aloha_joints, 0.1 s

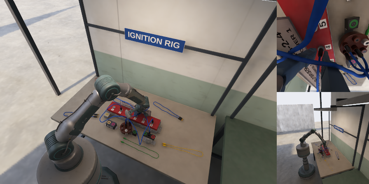R joints 51 47 97 32 42 -114, 459 -384 123, 25 25 -94, -62 78 4, 20. Torso joints 266. Base. Camera -305 -443 1179, 70 4 -71, 7 -100 2
[0.883, 0.821, 1.701, 0.551, 0.734, -1.983, 0.22, 0.266, 0.000, 0.000, 0.000]

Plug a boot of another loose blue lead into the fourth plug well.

[0.887, 0.776, 1.706, 0.526, 0.771, -1.959, 0.22, 0.266, 0.000, 0.000, 0.000]
